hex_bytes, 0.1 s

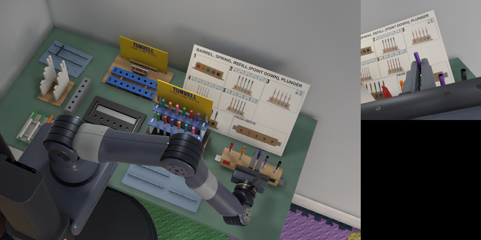R 318 1507 762, 38 0 92, 92 0 -38, 6. Base. Camera 1689, 3 86 51, 100 -4 0

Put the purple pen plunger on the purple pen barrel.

7F78508447F27FE7F4FFF800800800
